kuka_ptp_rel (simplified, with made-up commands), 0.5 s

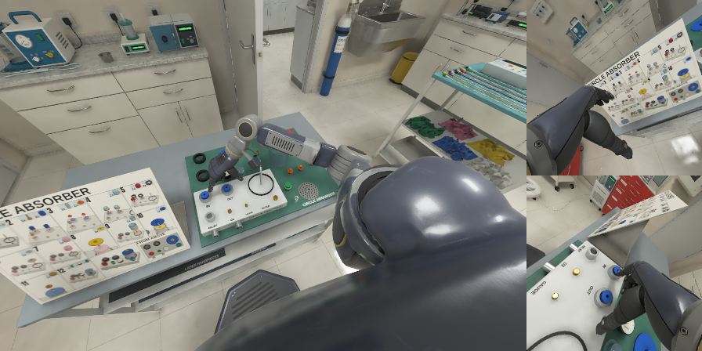R joints 45 60 -79 90 86 -73 -47, 466 -95 96, 0 0 -100, 10 99 0, 72, tips 15 -12 123, 15 106 124, 6 43 74, -10 40 66, -21 39 60. L joints -91 -67 146 124 83 -114 16, 319 370 309, 0 0 -100, -100 0 0, 96, tips 15 12 123, 21 -106 124, 4 -106 125, -13 -107 122, -28 -104 102. Torso joints 558. Base. Head -30 54. Camera 96 -36 630, 51 -30 -81, -50 -86 0

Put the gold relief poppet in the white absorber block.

R: PTP_REL {A1 -0.15, A2 2.15, A3 2.41, A4 -0.11, A5 1.82, A6 -2.29, A7 0.61}
R: GRIP(63.7)
R: SET_thumb({thumb_x -0.1, thumb_y 7.6, thumb_z 1.0})
R: SET_index({index_x -0.8, index_y -7.6, index_z 1.2})
